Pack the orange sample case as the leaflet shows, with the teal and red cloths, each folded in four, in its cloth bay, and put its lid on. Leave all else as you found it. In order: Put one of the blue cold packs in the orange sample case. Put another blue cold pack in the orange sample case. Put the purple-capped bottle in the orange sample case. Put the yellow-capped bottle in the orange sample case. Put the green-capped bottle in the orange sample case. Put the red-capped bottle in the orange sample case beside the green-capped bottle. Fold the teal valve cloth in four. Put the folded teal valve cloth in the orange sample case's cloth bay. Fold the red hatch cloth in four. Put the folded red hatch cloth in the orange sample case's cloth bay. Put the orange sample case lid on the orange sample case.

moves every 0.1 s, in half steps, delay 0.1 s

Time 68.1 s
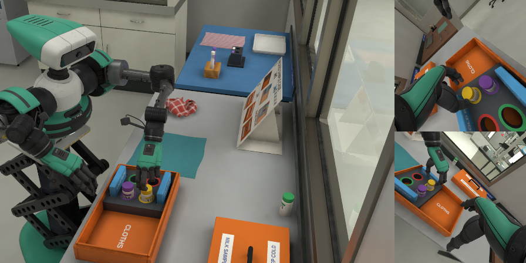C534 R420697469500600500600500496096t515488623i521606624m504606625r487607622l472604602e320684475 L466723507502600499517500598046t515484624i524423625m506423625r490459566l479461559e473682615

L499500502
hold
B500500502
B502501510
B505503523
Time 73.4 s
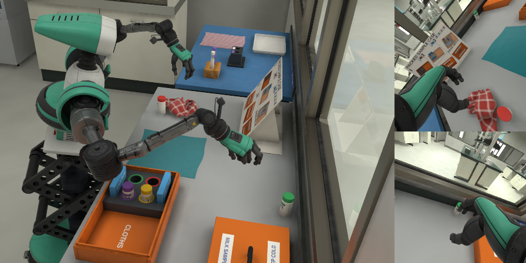C534 R550708521523595522590488459062t515508624i524585625m506586625r490540566l479539560e440687488 L488703675502600500414501550046t515484624i524423625m506423625r490459566l479461560e401680735

R552514479510536496500 L459482596501480503500
R552514479510536496500 L462482595499478502500
R551514478510536496500 L462480595499478502500
R550514480510536496500e539498525 L463482593499480502500
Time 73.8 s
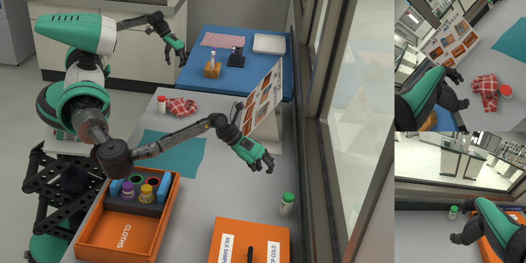C534 R562711516532592523576490436062t515508624i524585625m506586625r490540566l479539560e449689492 L480699695501600500407501536046t515484624i524423625m506423625r490459566l479461560e386683736

R550514480510534496500e540496528 L463482587502482501500
R551510478510534496500e542502533 L470486572502484501500
R551514478510536496500 L479490550500488500500
R552516479510536496500 L490494528
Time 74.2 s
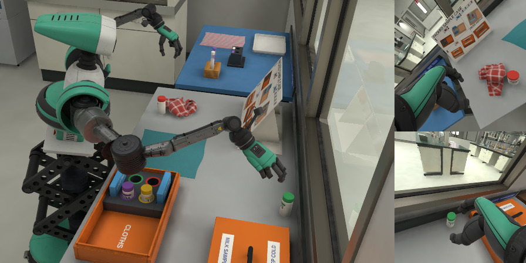C534 R572714512539590522560494420062t515508624i524585625m506586625r490540566l479539560e456689497 L474696710501600500403501526046t515484624i524423625m506423625r490459566l479461560e378685735

R552518481510536496500 L497498512
R549522482508530497500
R545534482505524498500
R535540484503516497500
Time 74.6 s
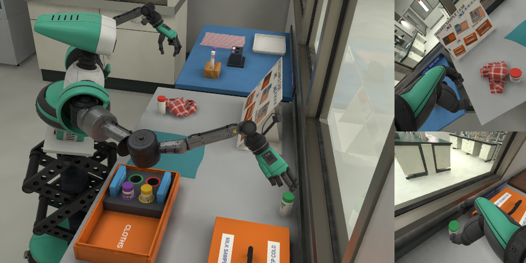C534 R584720507546587518537499407062t515508624i524585625m506586625r490540566l479539560e468690510 L473696712501600500403501524046t515484624i524423625m506423625r490459566l479461560e376685735

R524536490
R513524495
R505510498500500500500
R500502500
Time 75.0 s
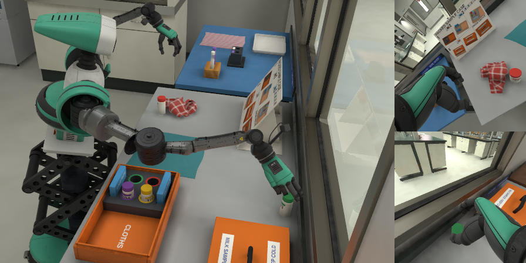C534 R587726506547587517534500406062t515508624i524585625m506586625r490540566l479539560e471692514 L473696712501600500403501524046t515484624i524423625m506423625r490459566l479461560e376685735

hold
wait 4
R499498502
hold
hold
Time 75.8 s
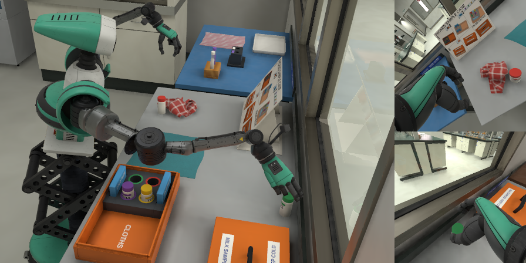C534 R587725506547587517535500406062t515508624i524585625m506586625r490540566l479539560e471692514 L473696712501600500403501524046t515484624i524423625m506423625r490459566l479461560e376685735

R500498500
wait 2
R498504506
R494512508
R492524509
R492532509
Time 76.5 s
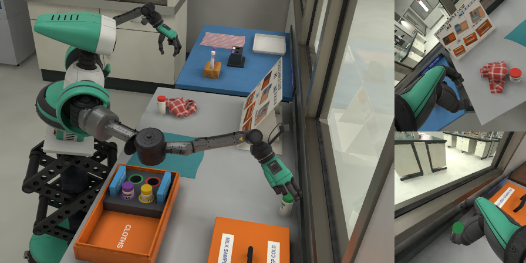C534 R587726507547587517535500406062t515508624i524585625m506586625r490540566l479539560e470692513 L473696712501600500403501524046t515484624i524423625m506423625r490459566l479461560e376685735

R495536507
R499536502
R500528500
R500518500
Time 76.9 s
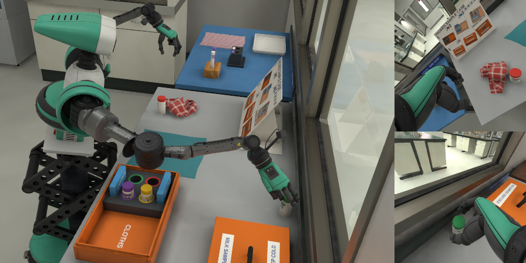C534 R586735508547587517534500406062t515508624i524585625m506586625r490540566l479539560e469696512 L473696712501600500403501524046t515484624i524423625m506423625r490459566l479461560e376685735

R498508499
hold
R500500500
hold
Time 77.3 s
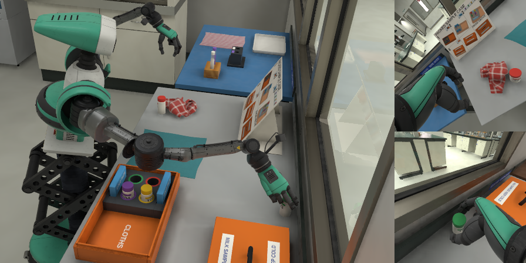C534 R586736508547587517535500406062t515508624i524585625m506586625r490540566l479539560e469696512 L473696712501600500403501524046t515484624i524423625m506423625r490459566l479461560e376685735

Rt500503500i500497500m500497500
Rt500505500i500495500m500495500
Rt500505500i500495500m500495500
Rt500505500i500495500m500495500
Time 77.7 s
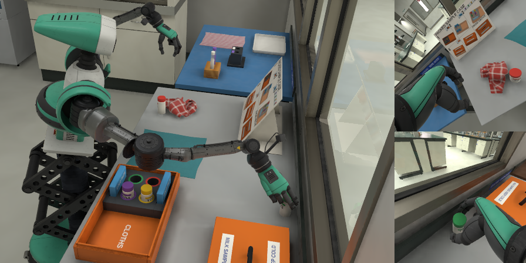C534 R586737508547587517535500406055t515512624i524581625m506582625r490540566l479539560e469697512 L473696712501600500403501524046t515484624i524423625m506423625r490459566l479461560e376685735

Rt500504500i500495500m500495500
Rt500504500i500495500m500495500
Rt500504500i500495500m500495500
Rt500504500i500495500m500495500
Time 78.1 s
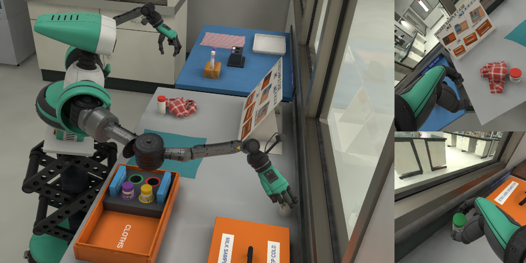C534 R586737508547587517535500406044t515516624i524575625m506576625r490540566l479539560e469697512 L473696712501600500403501524046t515484624i524423625m506423625r490459566l479461560e376685735

Rt500504500i500495500m500495500
Rt500504500i500495500m500495500
Rt500504500i500495500m500495500
Rt500501500i500495500m500499500
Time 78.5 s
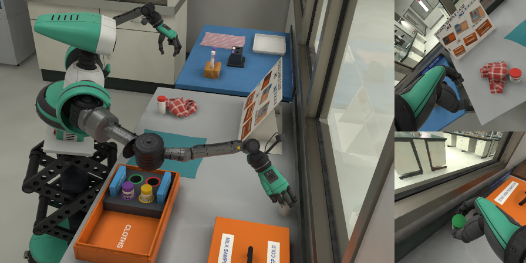C534 R586737508547587517535500406035t515521625i524569625m506571626r490540566l479539560e469697512 L473696712501600500403501524046t515484624i524423625m506423625r490459566l479461560e376685735

Ri500499500m500499500
Rt500510498i499497499m500495498r500500498l500500499
Rt501519496i499493498m500492497r500500497l500500497
Rt502523494i499490497m500489496r500500497
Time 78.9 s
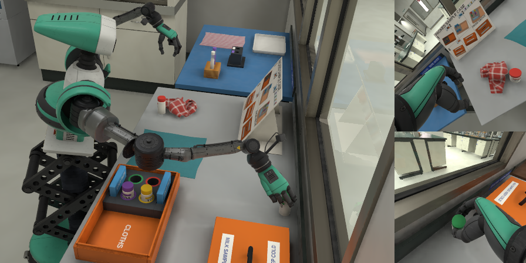C534 R586737508547587517535500406032t515521624i524568625m506570625r490540565l479539559e469697512 L473696712501600500403501524046t515484624i524423625m506423625r490459566l479461560e376685735

Rr500500497l501500497
Ri498489497m500488496r500500497
Ri498489497r500500497l501501498
Rr500500497l500500498
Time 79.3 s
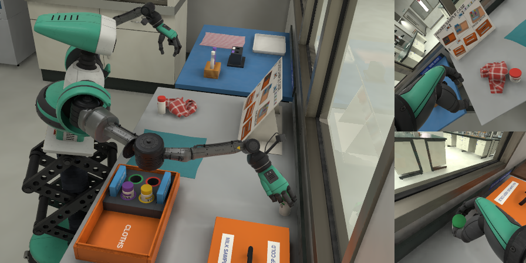C534 R586737508547587517535500406031t516523624i524567625m506569625r490540561l479540555e469697512 L473696712501600500403501524046t515484624i524423625m506423625r490459566l479461560e376685735

hold
R498496499r500501497l500500498
R496482500
R493464501e496482490
R488434502r500501499l500501499e495472487
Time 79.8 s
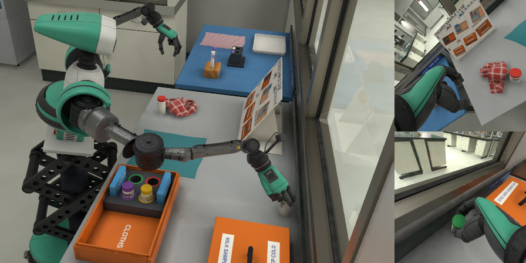C534 R585734508547587517535500406031t516523624i524567625m506569625r490541558l479540553e469695511 L473696712500600500403500524046t515484624i524423625m506423625r490459566l479461560e376685735

R484412502e493468486
R479400504
R474404506500496500500r499501499l500501499
R463426506500486500500
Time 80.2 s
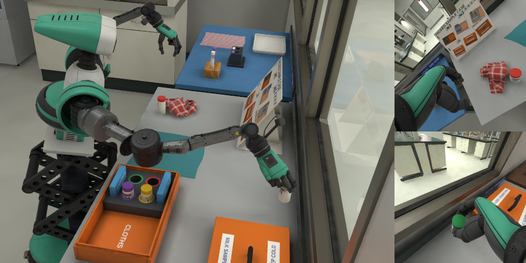C534 R582719509547587517534500406031t516523624i524567625m506569625r490541557l478541552e467690509 L473696712500600500403501524046t515484624i524423625m506423625r490459566l479461560e376685735

R450454505500476500500
R437478506502470501500
R429492509502464501500
R426500510500460500500
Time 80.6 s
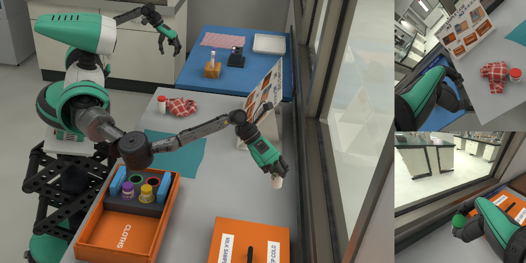C534 R570707511544586525551500414031t516523624i524567625m506569625r490542556l478542551e454688496 L473696712500600500403501525046t515484624i524423625m506423625r490459566l479461560e376685735

R426500510500460500500
R427500513502460501500
R427500513502460501500
R428500511500460500500
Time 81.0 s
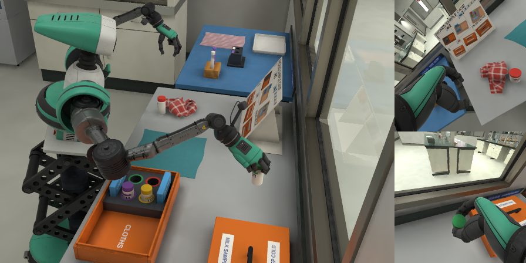C534 R556707514536586535570499429031t516523624i524567625m506569625r490542556l478542551e442688488 L473696712500600500403501524046t515484624i524423625m506423625r490459566l479461560e376685735

R426500510499460502500
R428500511501460503500
R428500511502460501500
R428502511500460500500e440494488
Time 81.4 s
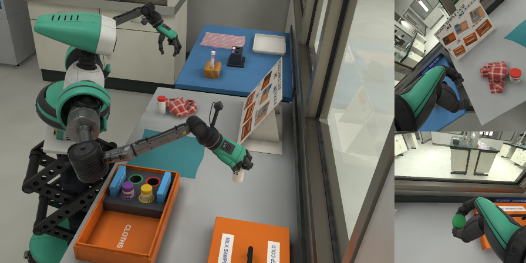C534 R541707516524587543588499452031t516523624i524567625m506569625r490542556l478542551e427685483 L473696712500600500403501524046t515484624i524423625m506423625r490459566l479461560e376685735

R428500511500460500500
R427498513502460501500
R427500513502460501500
R429500513502460501500
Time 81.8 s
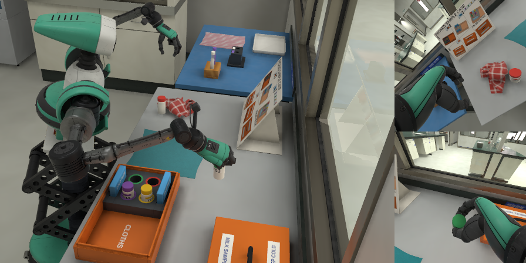C534 R523707520509587549598499482031t516523624i524567625m506569625r490542556l478542551e411684481 L473696712500600500403501524046t515484624i524423625m506423625r490459566l479461560e376685735

R430500512502460501500
R430500512500460500500
R427500513500460500500
R427500514502460501500
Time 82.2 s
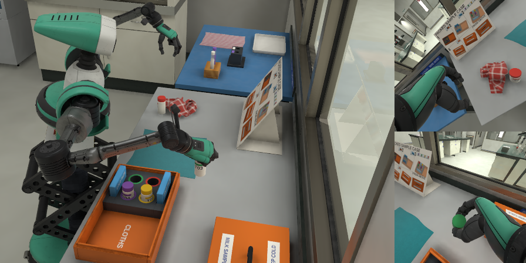C534 R507707522495587549599499511031t516523624i524567625m506569625r490542556l478542551e403684481 L473696712500600500403501524046t515484624i524423625m506423625r490459566l479461560e376685735

R429500513502460501500e475516502
R429500513499460502500
R429500513499462502500
R429500513502462501500
